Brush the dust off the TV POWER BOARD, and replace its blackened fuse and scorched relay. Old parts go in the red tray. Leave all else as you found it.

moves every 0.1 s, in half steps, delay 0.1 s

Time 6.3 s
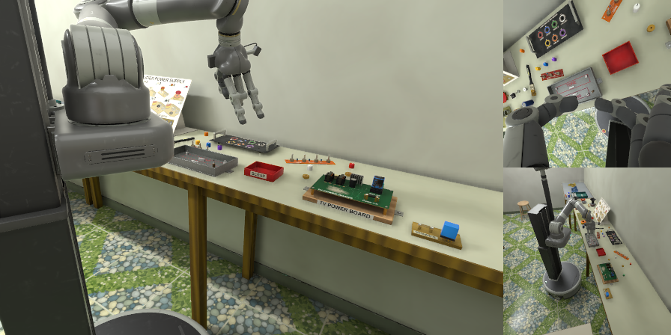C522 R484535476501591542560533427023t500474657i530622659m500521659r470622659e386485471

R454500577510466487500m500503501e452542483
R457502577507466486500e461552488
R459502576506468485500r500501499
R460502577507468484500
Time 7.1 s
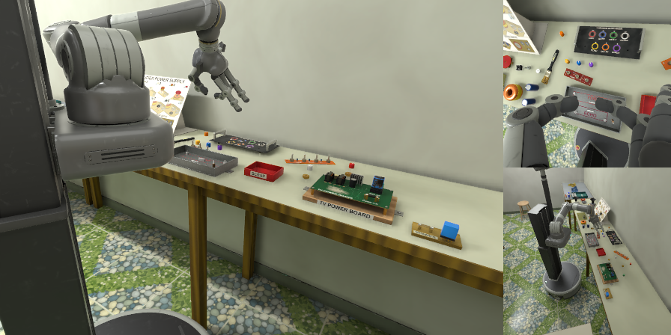C522 R465536510497587550594520471026t500474658i530624658m500523660r470625657e372503464

R464506576507468484500
R466510575507468484500
R469516570507470484500
R473522561507474484500e500550497
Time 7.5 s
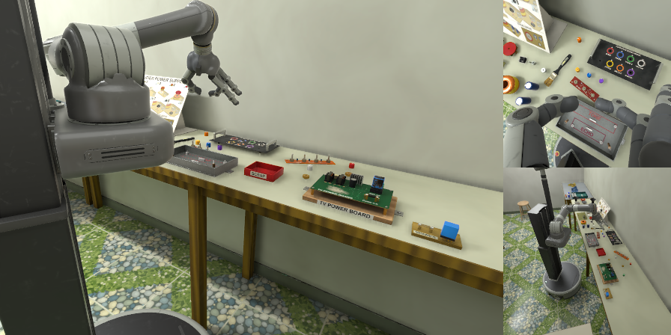C522 R457538527496585552600507496026t500474658i530624658m500523660r470625657e370512463

R482526544505482488500e504552499
R492524522503490495500
R499518508
R501510502502500499500
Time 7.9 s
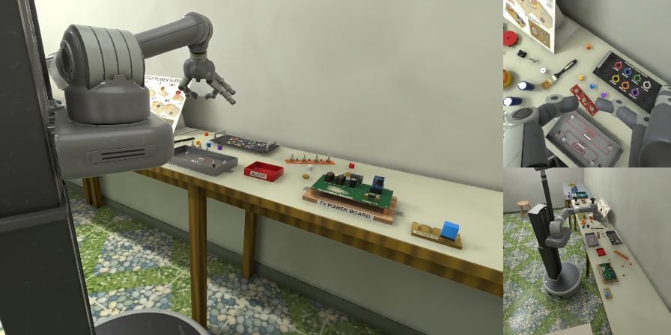C522 R453543535495584554600500508026t500474658i530624658m500523660r470625657e371520463

R502506499
hold
hold
hold
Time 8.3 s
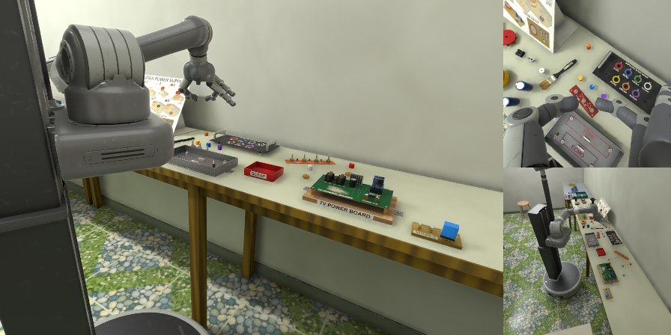C522 R453544535496584554600500508026t500474658i530624658m500523660r470625657e370521463

hold
R492504506495506504500
R480512517489512506500
R463522531479522509500
R449532542470534511500e510530502
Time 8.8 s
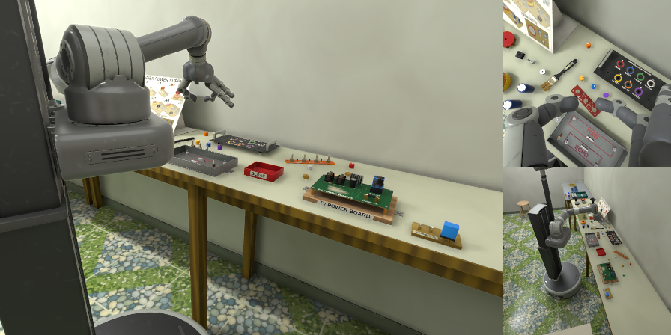C522 R450546538496587549600503501026t500474658i530624658m500523660r470625657e371523463

R440538552465542511500e516530507
R433544558464546509500e523516515
R432548556464546506500e532510523
R435554553465546505500e541510528
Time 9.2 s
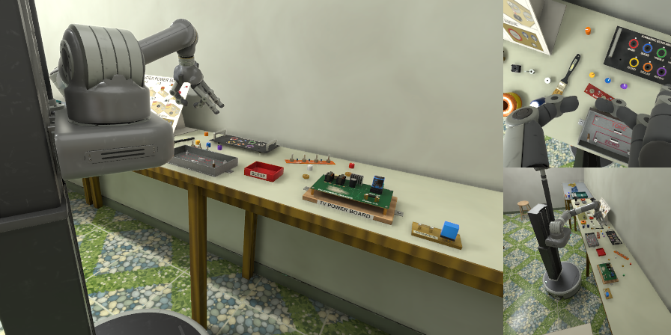C522 R436556549502597524594507467026t500474658i530624658m500523660r470625657e376528466

R440566552468544503500e551516530
R447578546473540499500
R461582532482528500500e538516518
R476574518490516500500e520512509
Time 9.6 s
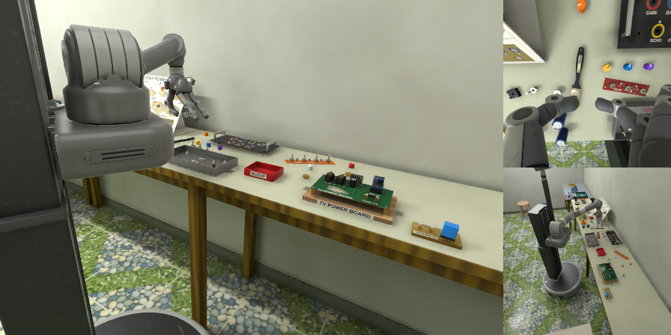C522 R424571559506600499579495439026t500474658i530624658m500523660r470625657e387530472

R488552507497508500500e507512502
R495532504e499510498
R498516501e495504497
R500508500e492496496
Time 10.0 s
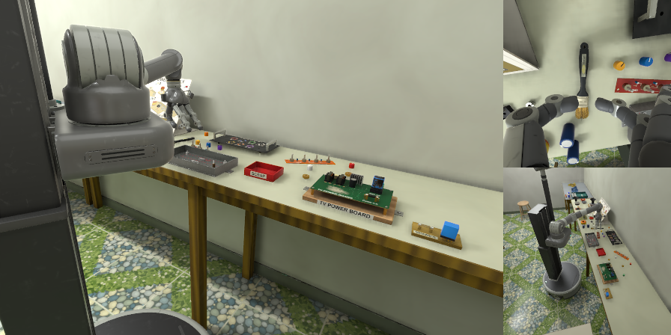C522 R422582561506600495575492434026t500474658i530624658m500523660r470625657e387532472

hold
hold
hold
Re496490501
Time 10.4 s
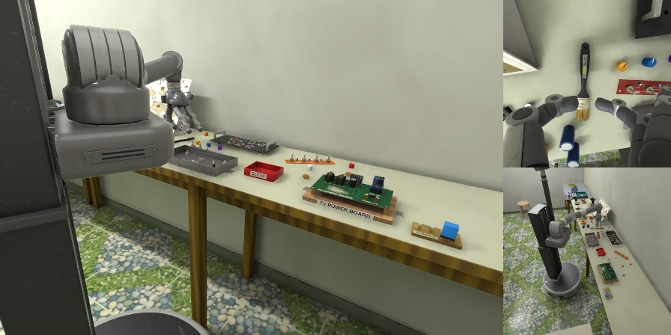C522 R422582561506600496575493435026t500474658i530624658m500523660r470625657e387531472

Re488472502
Re483462498
R500498500500500500500e487454503
Re488452502
